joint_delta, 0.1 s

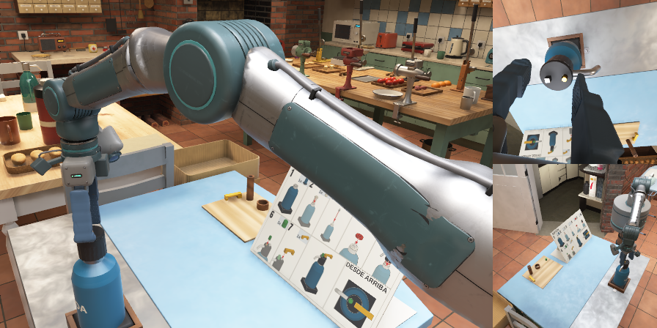R joints 64 62 49 0 69 129, 354 -670 1069, 0 0 -100, -22 -97 0, 64. Torso joints 332. Base. Camera 359 76 1496, -38 -83 -40, -91 41 3

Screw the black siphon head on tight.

R490510480502507224500 B500500500
